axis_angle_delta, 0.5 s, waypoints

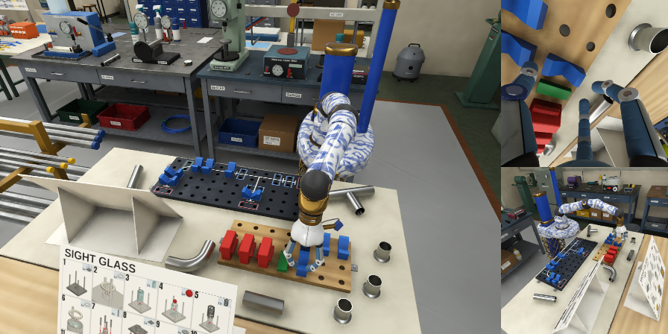R 747 -22 83, 19 -1 -98, 98 1 19, 67, tips 0 -82 146, 18 11 147, -18 10 146. Base. Camera 1293 -19 818, -77 -21 -60, -26 97 -1

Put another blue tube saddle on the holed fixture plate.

position: 0.1 0.0 -3.7; rotation: -0.28 0.96 0.00 1.1; gripper: 6.7; thumb: 0.0 0.0 0.0; index: 0.0 0.0 0.0; middle: 0.0 0.0 0.0
base: 0.0 0.0 0.0
